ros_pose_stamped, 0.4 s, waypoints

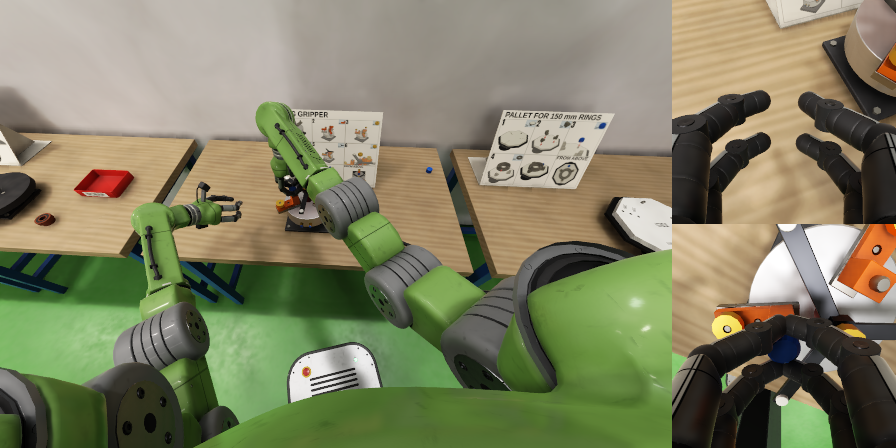R 649 22 175, 2 -1 -100, 25 -97 1, 0, tips 19 -3 146, 18 6 147, -18 3 146, -18 -6 146. L 642 230 141, 61 -46 -64, -60 -80 0, 19, tips 18 18 147, 18 -18 147, -18 -18 147, -18 18 146. Base. Camera 105 -13 743, 55 -12 -83, -21 -98 0
right_pose: {position: {x: 0.6493, y: 0.0223, z: 0.1752}, orientation: {x: 0.992, y: 0.127, z: 0.008, w: 0.006}}
right_gripper: {position: 0.0000}
right_thumb: {thumb_x: 0.0189, thumb_y: -0.0031, thumb_z: 0.1457}
right_index: {index_x: 0.0184, index_y: 0.0059, index_z: 0.1466}
right_middle: {middle_x: -0.0184, middle_y: 0.0032, middle_z: 0.1459}
right_ring: {ring_x: -0.0184, ring_y: -0.0060, ring_z: 0.1458}
left_pose: {position: {x: 0.6417, y: 0.2300, z: 0.1412}, orientation: {x: 0.859, y: -0.288, z: 0.402, w: 0.135}}
left_gripper: {position: 0.0195}
left_thumb: {thumb_x: 0.0181, thumb_y: 0.0176, thumb_z: 0.1469}
left_index: {index_x: 0.0184, index_y: -0.0179, index_z: 0.1466}
left_middle: {middle_x: -0.0184, middle_y: -0.0180, middle_z: 0.1465}
left_ring: {ring_x: -0.0184, ring_y: 0.0179, ring_z: 0.1464}
base: {forward: 0.0000, left: 0.0000, turn_left: 0.000}

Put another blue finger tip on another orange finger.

right_pose: {position: {x: 0.6486, y: 0.0232, z: 0.1707}, orientation: {x: 0.992, y: 0.127, z: 0.008, w: 0.007}}
right_thumb: {thumb_x: 0.0183, thumb_y: 0.0257, thumb_z: 0.1248}
right_index: {index_x: 0.0184, index_y: -0.0360, index_z: 0.1127}
right_middle: {middle_x: -0.0184, middle_y: -0.0366, middle_z: 0.1130}
right_ring: {ring_x: -0.0184, ring_y: 0.0339, ring_z: 0.1149}
left_pose: {position: {x: 0.6415, y: 0.2300, z: 0.1413}, orientation: {x: 0.859, y: -0.288, z: 0.402, w: 0.135}}
left_gripper: {position: 0.0199}
left_index: {index_x: 0.0184, index_y: -0.0175, index_z: 0.1467}
left_middle: {middle_x: -0.0184, middle_y: -0.0183, middle_z: 0.1463}
left_ring: {ring_x: -0.0184, ring_y: 0.0180, ring_z: 0.1463}
base: {forward: 0.0001, left: 0.0000, turn_left: 0.000}
